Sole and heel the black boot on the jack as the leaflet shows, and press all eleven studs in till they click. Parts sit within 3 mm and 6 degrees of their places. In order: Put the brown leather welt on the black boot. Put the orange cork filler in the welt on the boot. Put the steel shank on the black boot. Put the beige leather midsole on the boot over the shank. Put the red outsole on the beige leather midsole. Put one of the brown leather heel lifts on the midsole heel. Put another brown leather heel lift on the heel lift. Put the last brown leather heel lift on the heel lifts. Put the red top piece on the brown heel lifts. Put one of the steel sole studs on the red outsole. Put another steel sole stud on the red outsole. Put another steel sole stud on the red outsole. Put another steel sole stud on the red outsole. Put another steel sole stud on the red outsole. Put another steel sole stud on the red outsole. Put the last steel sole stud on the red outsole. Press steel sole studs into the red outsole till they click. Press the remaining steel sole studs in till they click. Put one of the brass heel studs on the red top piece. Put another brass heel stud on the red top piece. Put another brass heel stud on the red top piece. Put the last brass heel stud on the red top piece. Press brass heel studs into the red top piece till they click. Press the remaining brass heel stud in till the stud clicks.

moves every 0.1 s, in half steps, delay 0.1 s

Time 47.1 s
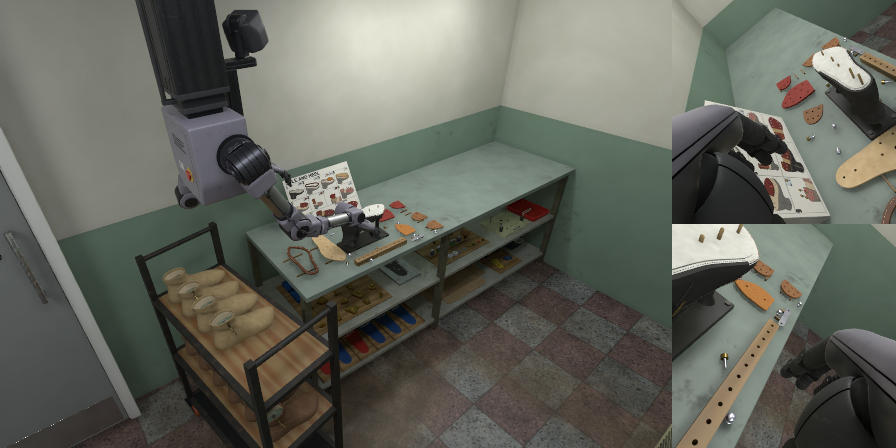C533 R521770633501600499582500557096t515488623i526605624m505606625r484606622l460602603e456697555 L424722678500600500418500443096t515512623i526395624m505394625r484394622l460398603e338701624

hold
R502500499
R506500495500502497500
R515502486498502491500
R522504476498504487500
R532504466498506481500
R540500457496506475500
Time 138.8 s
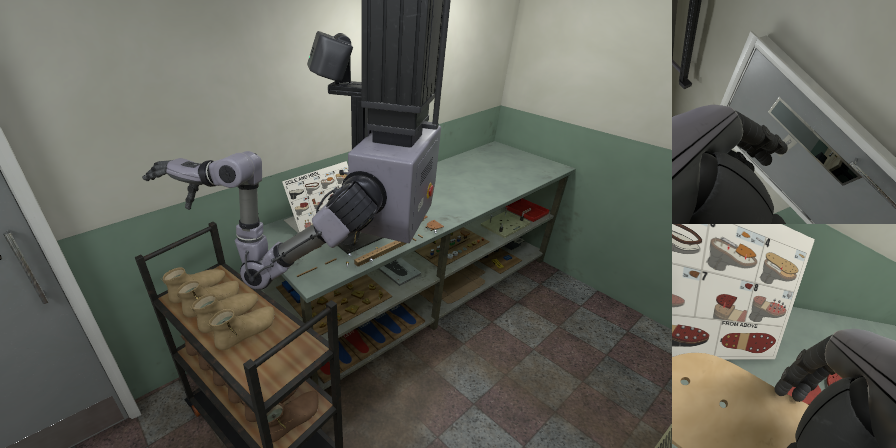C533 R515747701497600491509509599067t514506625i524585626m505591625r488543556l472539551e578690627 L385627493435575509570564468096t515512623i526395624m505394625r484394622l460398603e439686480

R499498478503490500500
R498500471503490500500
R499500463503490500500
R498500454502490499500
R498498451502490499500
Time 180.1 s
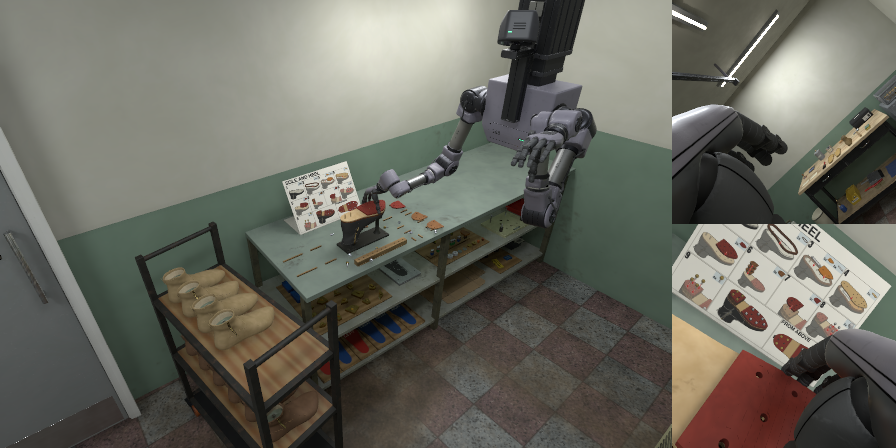C533 R534763696497600500445498584096t515485622i526607624m505607625r484606622l461599605e625713708 L625627507460575448563564544096t515512623i526395624m505394625r484394622l460398603e664686547

Ri500487504r499496501
R500500500i500488503r499496501
Ri500488503r499496501
Ri500488503r499496501
Ri500489503r499496501
Ri500489503r499496501
Ri500489503r499496501
Rt501514504i500494502m500497500r499498501
Rt500501500i500499500m500499500r500499500
Rt500499500i500501500m500501500r500501500
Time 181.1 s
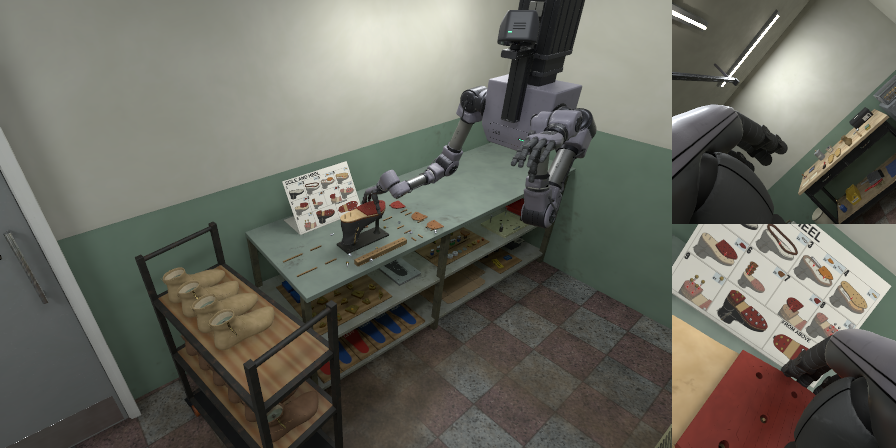C533 R534763696496600500445498584096t515484622i526607624m505607625r484606622l461599605e625713708 L625627507460575448563564544096t515512623i526395624m505394625r484394622l460398603e664686547

Rr500501499l500501500
R500500497t500501500i500502499m500502499r500502499l500501499
Rt500500499i500502499r500502499l500502499
Rt500495497i501506497m500504497r500505497l499504498
Rt500492495i501511494m500508495r499508495l498510494
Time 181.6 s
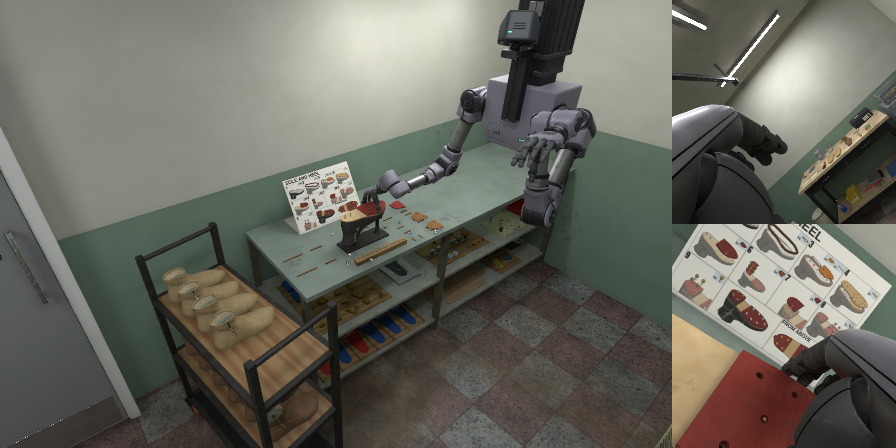C533 R534763696497600500445498584096t515483621i526608623m505608624r484608621l461600604e625713708 L625627507460575448563564544096t515512623i526395624m505394625r484394622l460398603e664686547

Rt500495497i501512492r499508495
Ri501511493
Rt500499500i501505497l499503497
Ri500498501l499503498
hold
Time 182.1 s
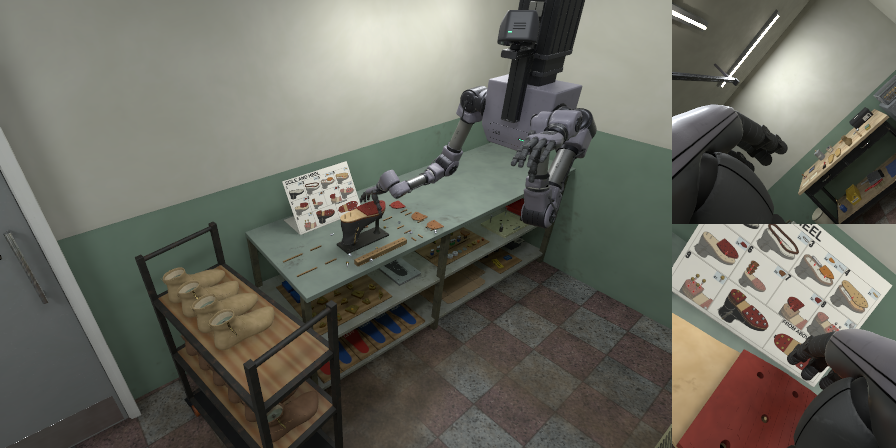C533 R534763696497600500445498584096t515477617i528620616m505616619r483617616l459609598e625713708 L625627507460575448563564544096t515512623i526395624m505394625r484394622l460398603e664686547

hold
R500498500
R500492500
R500484500
R501476502
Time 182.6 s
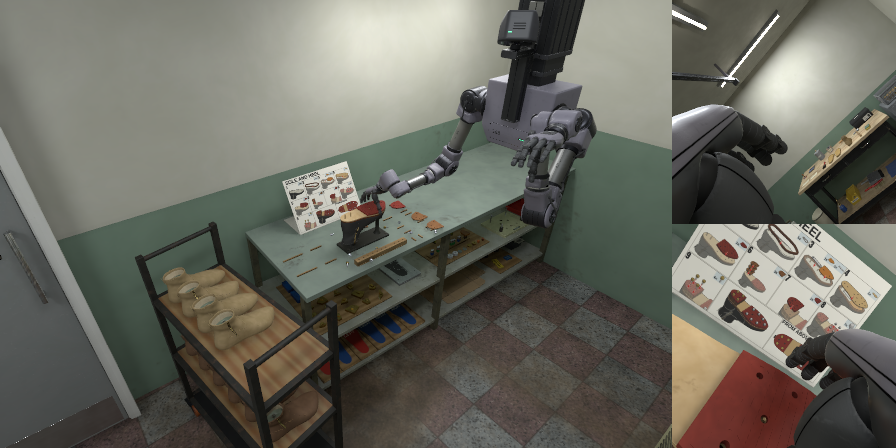C533 R534762696497600500445498584096t515477618i527616619m505616619r483617616l458611597e625713708 L625627507460575448563564544096t515512623i526395624m505394625r484394622l460398603e664686547

R501472502
R498474501
R499482498
R499492498
hold
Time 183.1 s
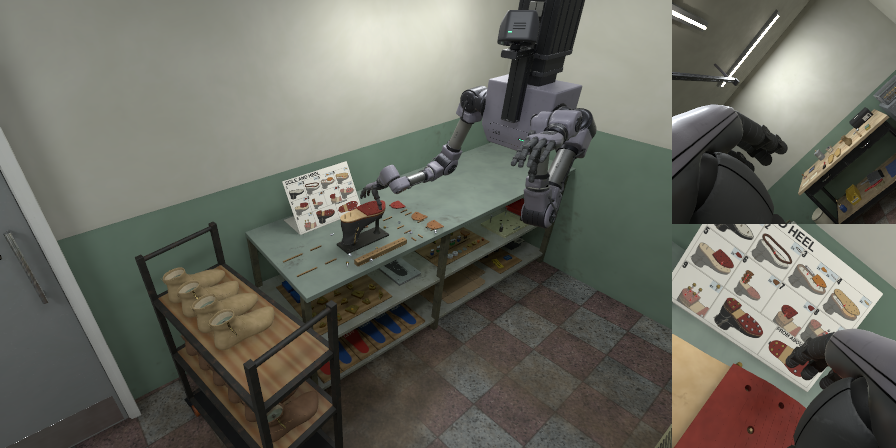C533 R534757696497600500445498584096t515477618i527616619m505616619r483617615l458611597e625713709 L625627507460575448563564544096t515512623i526395624m505394625r484394622l460398603e664686547

hold
Ri500499500
Rt500503502i500497502m500499501r501493502l500500499
Rt500506503i499494504m500496503r504462502l504483508
Rt500509505i499490506m500492505r506431479l511448505
Rt500509504i499492504m500491505r505435454l514430477
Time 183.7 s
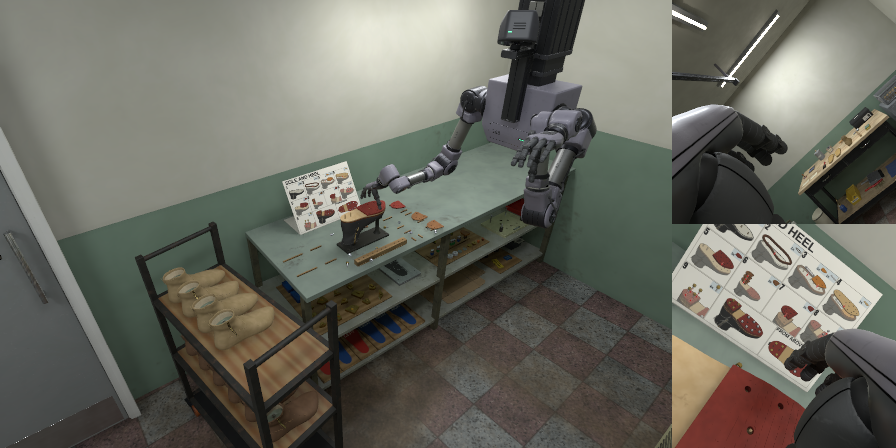C533 R534757696497600500445498584096t515482620i527611622m505613622r486577616l463590607e624713709 L625627507460575448563564544096t515512623i526395624m505394625r484394622l460398603e664686547

Rr502464453l510447457
Rr500490470l504479459
hold
Rr500499496l500500493
R511498504t500503501i500497501m500497500r500500498
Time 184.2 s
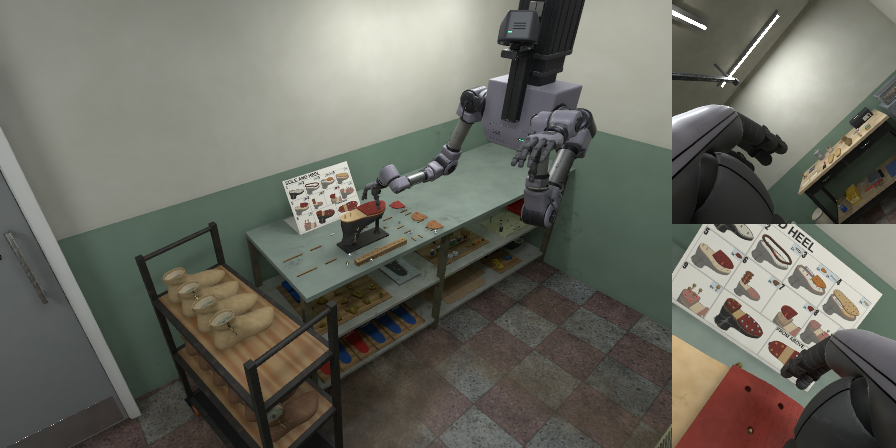C533 R534757696497600500445498584096t515488623i526606624m505606625r489540568l473538561e624713709 L625627507460575448563564544096t515512623i526395624m505394625r484394622l460398603e664686547

R530496510500498500500t500504501i500495501m500495500
R555496519500496500500t500505501l500500499
R578498526500494500500t500505501
R598500533499494498500t500511502i500497500m500495500r500500498l500501498
R609506538499494498500t500499500i500504499m500499500r500501500l500501500
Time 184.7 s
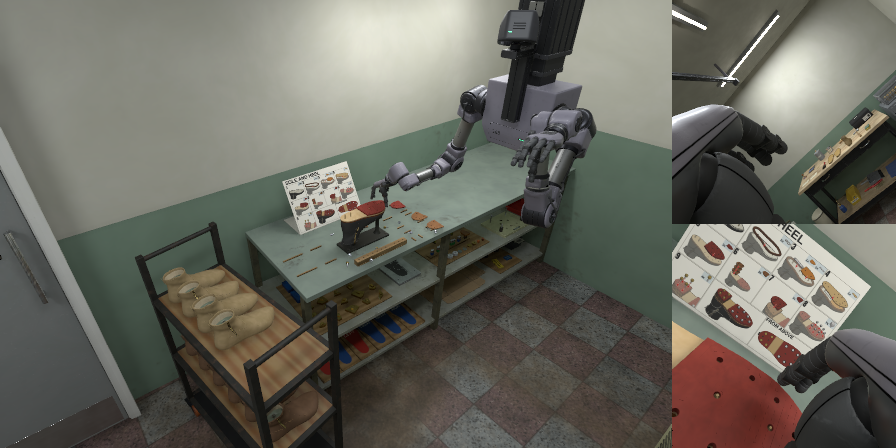C533 R547756700497600500443498582090t515494624i525597627m505602625r489540566l473537559e634712717 L625627507460575448563564544096t515512623i526395624m505394625r484394622l460398603e664686547

R616516540500492497500t500497500r500500501
R620528542500492497500i501506498r500500501l500500501
R619542540499492498500
R611554536499492498500i500501499
R608566536499492498500i500505498
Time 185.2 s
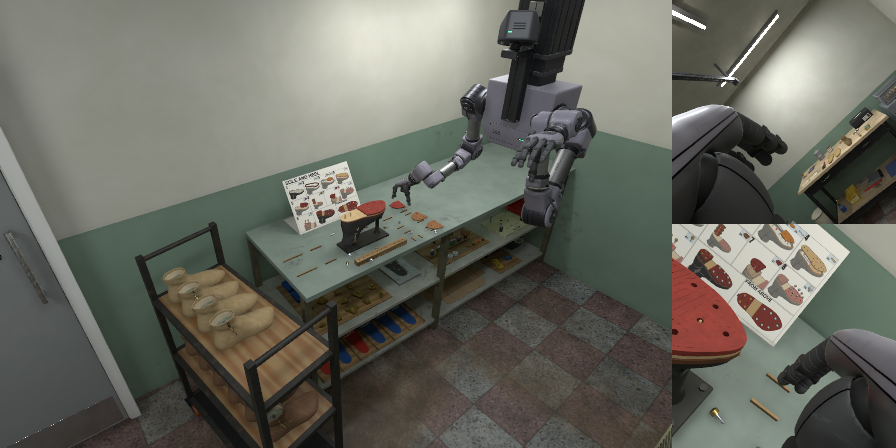C533 R576762711498600499437499578091t515493625i525597627m505601625r489540566l473538559e661704732 L625627507460575448563564544096t515512623i526395624m505394625r484394622l460398603e664686547

R601572534500494500500
R598580533500494500500
R594586531499494498500
R585584529499494498500
R572574525498494501500
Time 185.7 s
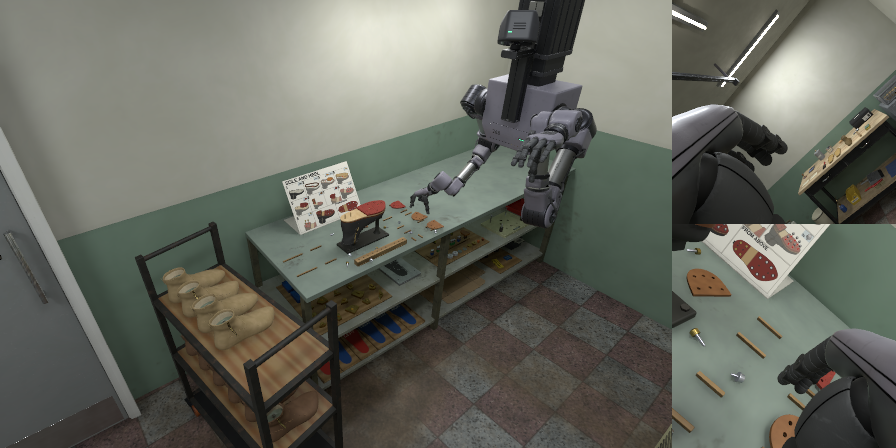C533 R604784720499600500432500574092t515493624i525598627m505601625r489540566l473538559e684694732 L625627507460575448563564544096t515512623i526395624m505394625r484394622l460398603e664686547

R563562520498496501500
R548548516
R527530509499498498500
R511514504
hold
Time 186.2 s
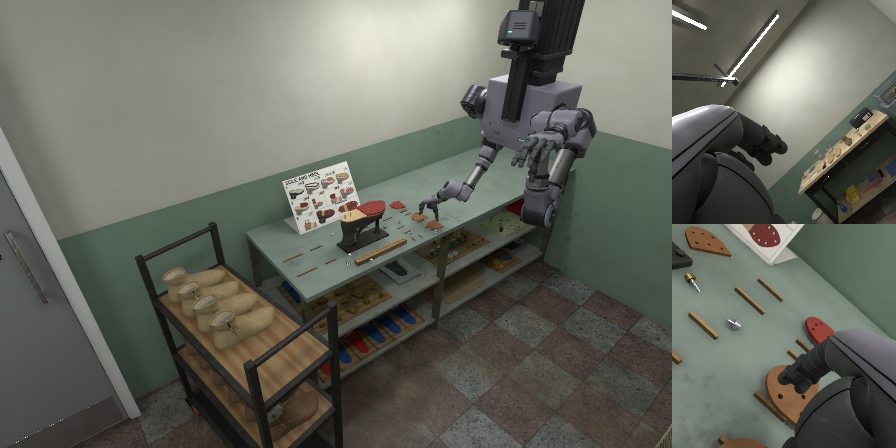C533 R614795723499600499430500572092t515493624i525598627m505601625r489540566l473538559e687693731 L625627507460575448563564544096t515512623i526395624m505394625r484394622l460398603e664686547

hold
B500500499
B504504491
B511510475
B519516456
R499500496 B525521442
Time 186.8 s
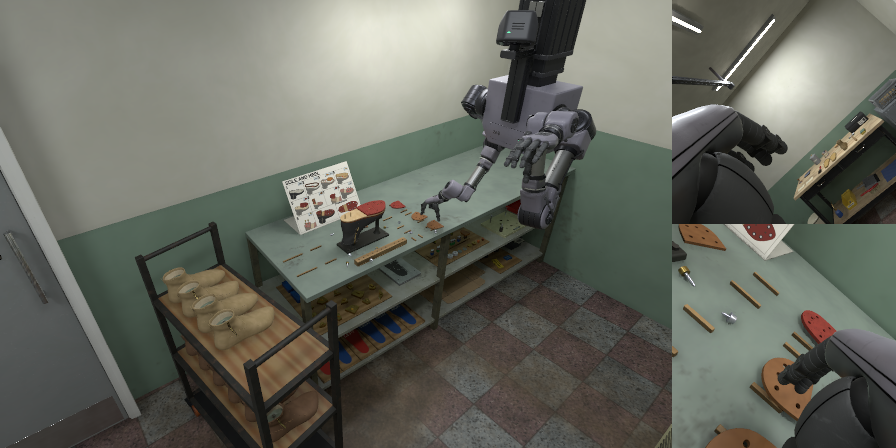C533 R617795723499600499434501575092t515493624i525598627m505601625r489540566l473538559e689693728 L618628506458575450565564542096t515512623i526395624m505394625r484394622l460398603e661686545

B527523436
B526522439
B521518450
B514513466
B506506485
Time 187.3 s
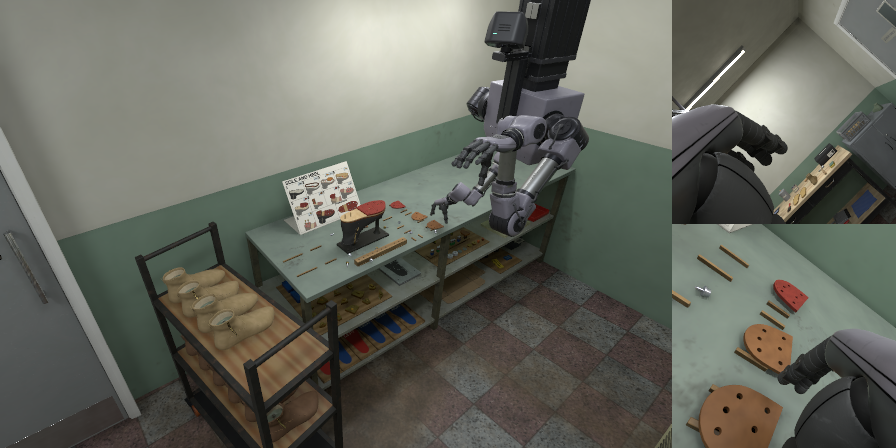C533 R628795718499600499451501587092t515493624i525598627m505601625r489540566l473538559e701693708 L584627507448575459572564527096t515512623i526395624m505394625r484394622l460398603e632686536

hold
hold
hold
hold
hold
R491510502
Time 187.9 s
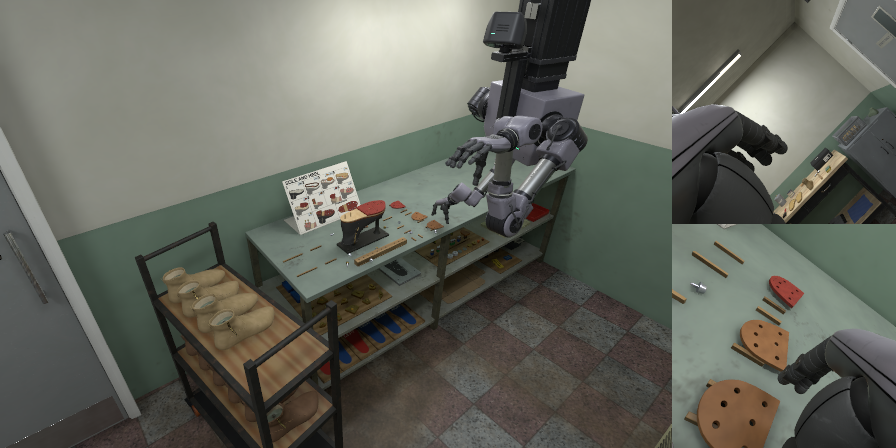C533 R629795719499600499451500587092t515493624i525598627m505601625r489540566l473538559e701693707 L583627507448575460572564527096t515512623i526395624m505394625r484394622l460398603e631686536

R481522505502500499500
R476532505
R481538505504500499500
R490536503
R494528499
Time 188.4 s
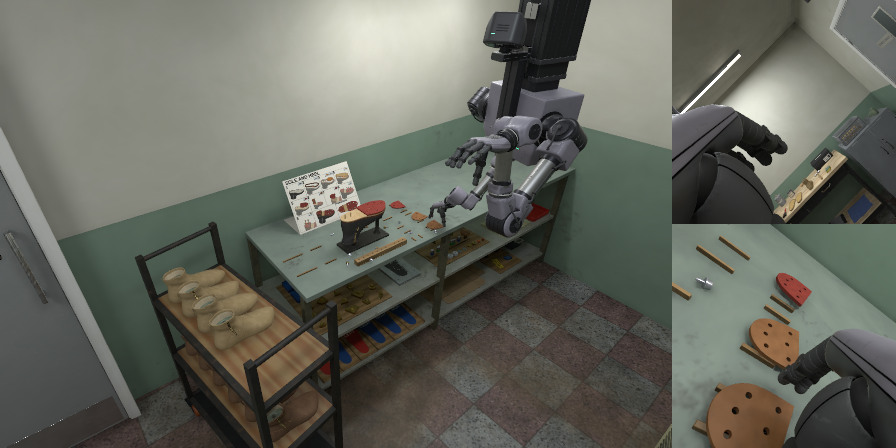C533 R625802720500600501451499587092t515493624i525598627m505601625r489540566l473538559e694699706 L583627507448575460572564527096t515512623i526395624m505394625r484394622l460398603e631686536

R497518500
R498512501
R500506500
hold
hold
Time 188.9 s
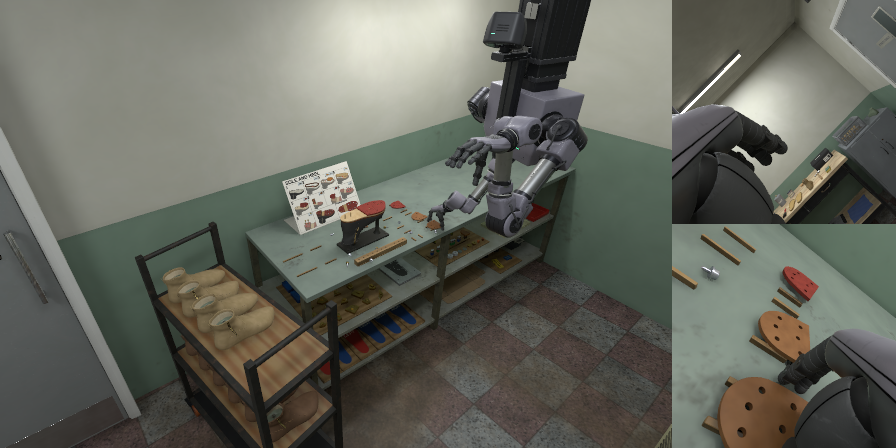C533 R624806720499600501451499587092t515493624i525598627m505601625r489540566l473538559e693700705 L583627507448575460572564527096t515512623i526395624m505394625r484394622l460398603e631686536

Rt500503500i500502499m500497500
R500500500500498500500t500506500i500499499m500493500
Rt500509500i500496499m500490500
Rt500510500i500496498m500489500
Rt500511500m500489500
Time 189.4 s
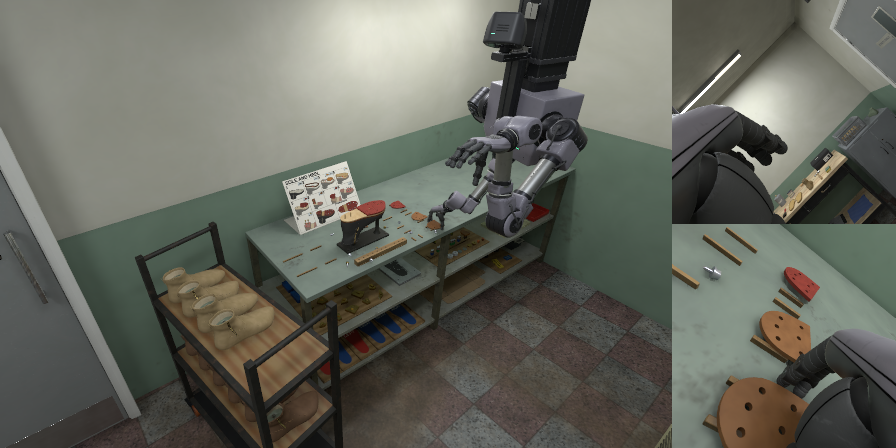C533 R624806720499600501451499587078t515500625i525594627m505593625r489540566l473538559e693700705 L583627507448575460572564527096t515512623i526395624m505394625r484394622l460398603e631686536

Rt500498500i500496499m500501500
Ri499493500m500501500
Ri499490500
Rt500502500i500501500m500499500
Rt501512501i500501500m500496500r500500499l500500499
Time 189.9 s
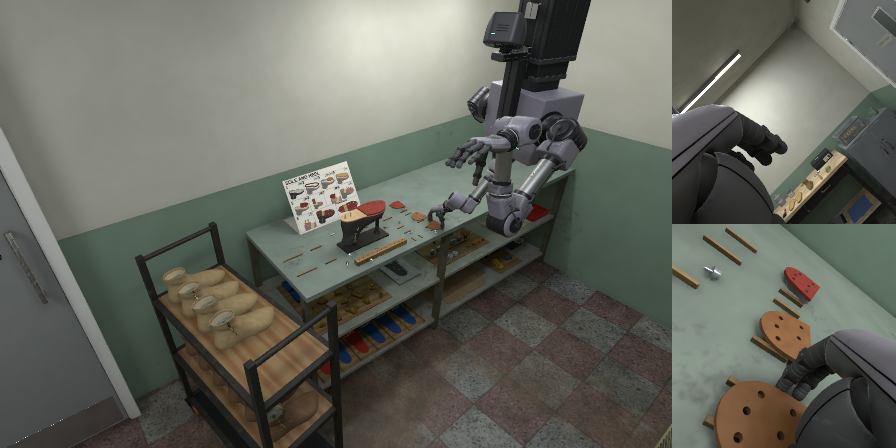C533 R624806720499600501451499587077t515498624i524586625m505592626r489540566l473538559e693700705 L583627507448575460572564527096t515512623i526395624m505394625r484394622l460398603e631686536

Rt501521500i500497500m500492499r500500497l500500497
Rt501522500i499490500m500490499
Ri499489500r500500497
Ri499487500m500488499r500500497l500500498
Rt501520499l500500498
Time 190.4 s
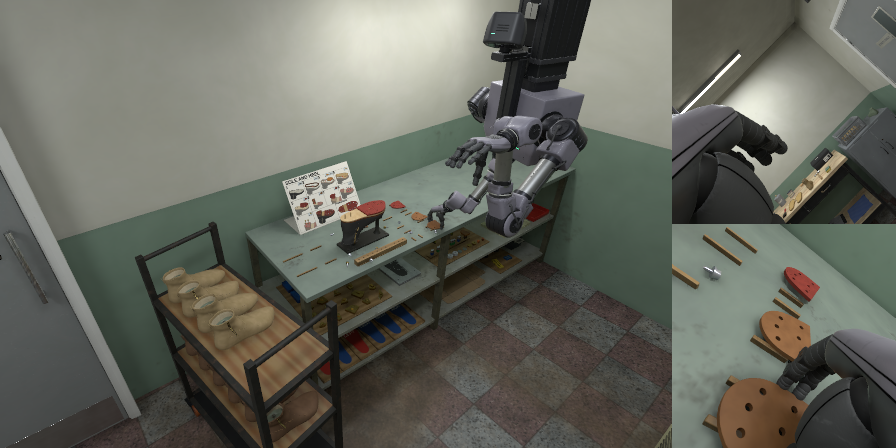C533 R624806720499600501451499587072t515503625i524589625m505591625r489540562l473538556e693700705 L583627507448575460572564527096t515512623i526395624m505394625r484394622l460398603e631686536

R500498500i499488500r500500497l500500498
R500490500r500500497l500500498
R498478501
R492460499r500501497l500501498
R482448496
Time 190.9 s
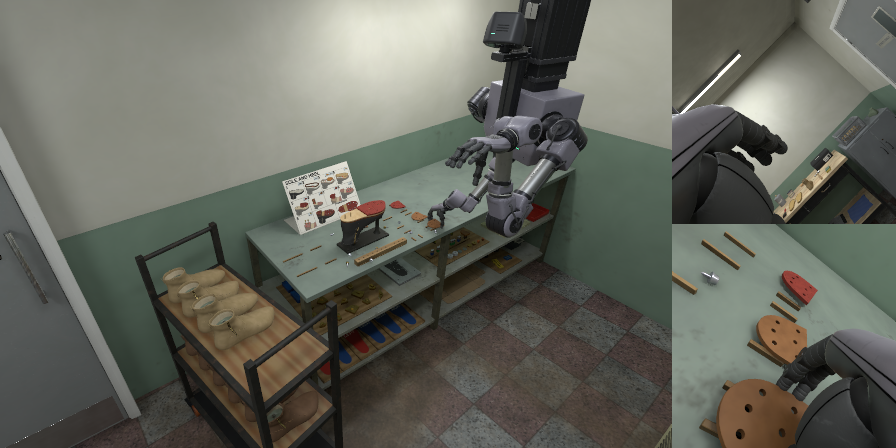C533 R624802720500600501451499587072t515503624i524589625m505590625r488540558l473538553e695698706 L583627507448575460572564527096t515512623i526395624m505394625r484394622l460398603e631686536

R466438491
R449434486500498500500r500501499l500501498
R433428481
R426424479500498500500
R423422478500498500500
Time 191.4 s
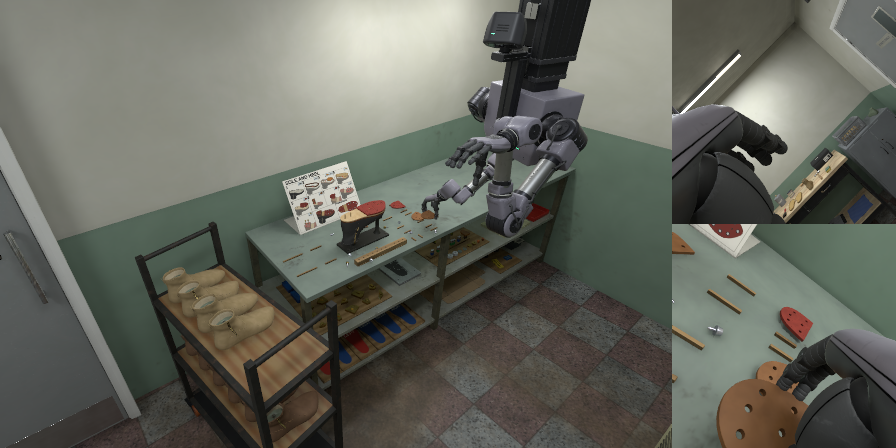C533 R610784716499600501450499586072t515503624i524589625m505590625r488542556l472540551e694698708 L583627507448575460572564527096t515512623i526395624m505394625r484394622l460398603e631686536

R421420479
R421422479500498500500
R420424478500496500500
R419430479
R413432478
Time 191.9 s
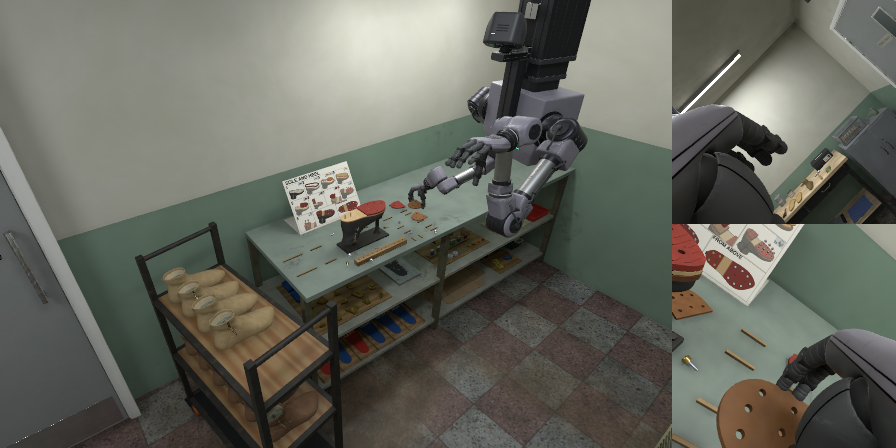C533 R590765711499600501448499585072t515503624i524589625m505590625r488542556l472540551e683704709 L583627507448575460572564527096t515512623i526395624m505394625r484394622l460398603e631686536

R408438475500498500500
R408444475500496500500
R408450475502496499500
R402452474502496499500
R400460471
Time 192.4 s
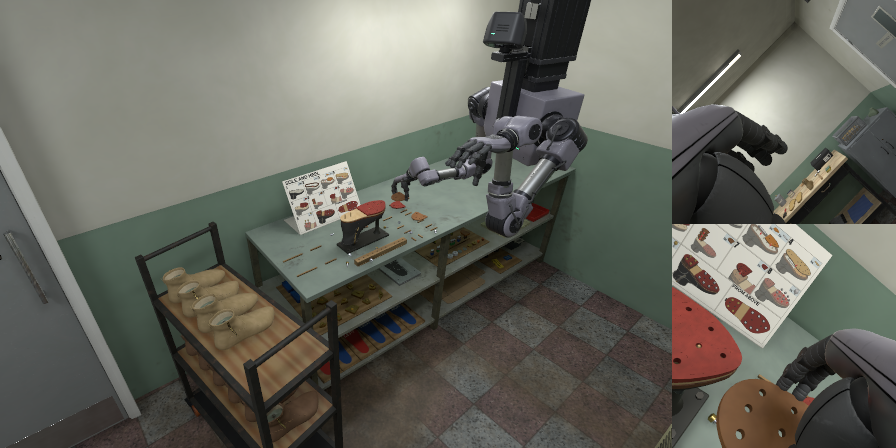C533 R569751705500600501446499584072t515503624i524589625m505590625r488542556l472540551e664711705 L583628507448575460572564527096t515512623i526395624m505394625r484394622l460398603e631686536

R401468472500496500500
R395476472
R394482473500496500500
R395492472
R393500471500496503500
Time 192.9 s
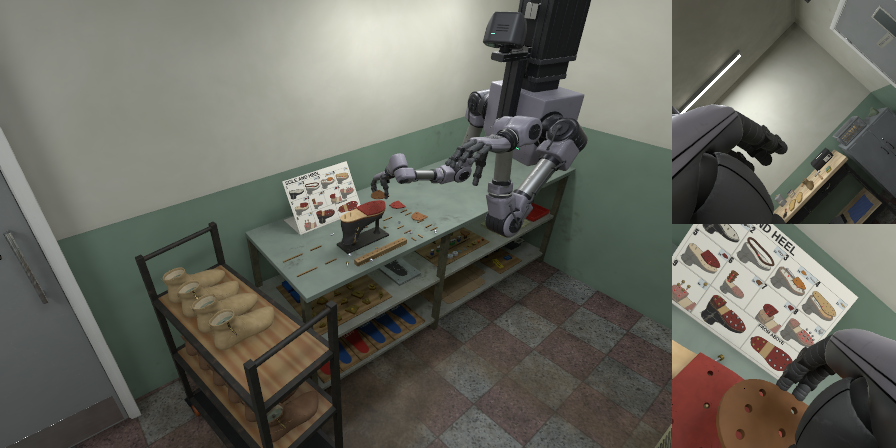C533 R542745698501600501443500582072t515503624i524589625m505590625r488542556l472540551e637715694 L583627507448575460572564527096t515512623i526395624m505394625r484394622l460398603e631686536

R397508470
R397516470501496502500
R404518473
R417518477
R431518482498498501500
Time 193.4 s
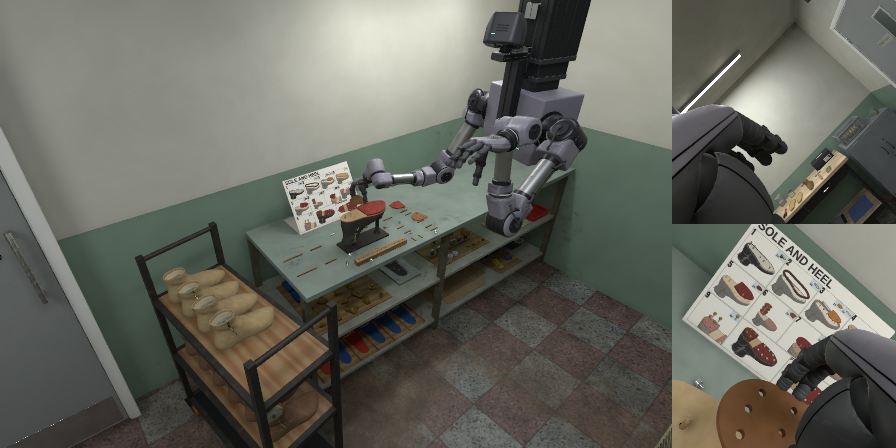C533 R514748690500600501441499581072t515503624i524589625m505590625r488542556l472540551e610708680 L583627507448575460572564527096t515512623i526395624m505394625r484394622l460398603e631686536

R445514484
R464510489
R480508493
R490504497501498502500
hold
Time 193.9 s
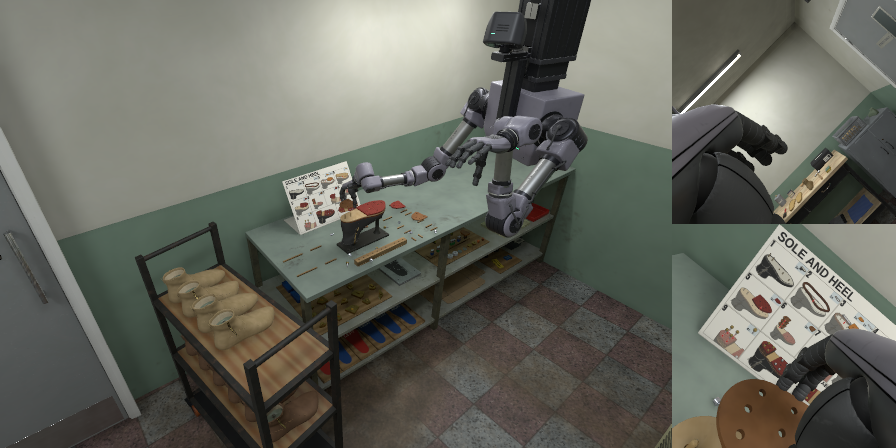C533 R505750687500600501440500580072t515503624i524589625m505590625r488542556l472540551e602704676 L583627507448575460572564527096t515512623i526395624m505394625r484394622l460398603e631686536

hold
hold
R501502494
R502506489
R502510483
R503510478
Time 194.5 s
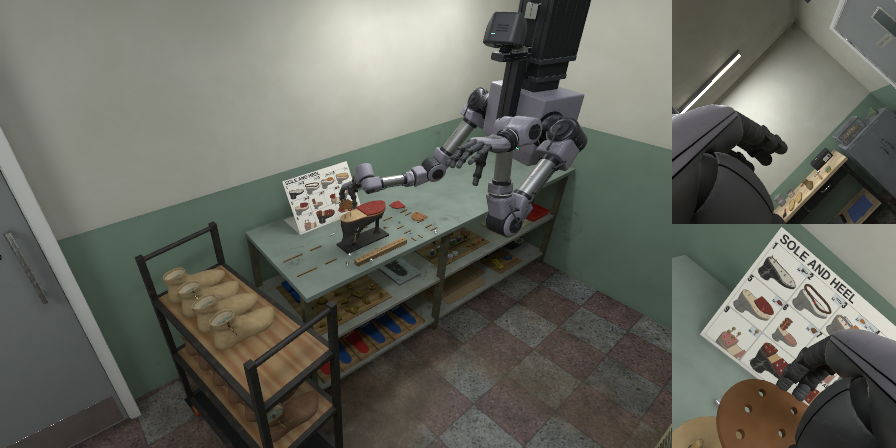C533 R505751686500600501440499580072t515503624i524589625m505590625r488542556l472540551e602704675 L583627507448575460572564527096t515512623i526395624m505394625r484394622l460398603e631686536

R504512472500500503500
R504514469
R503518475
R501516482
R501514492
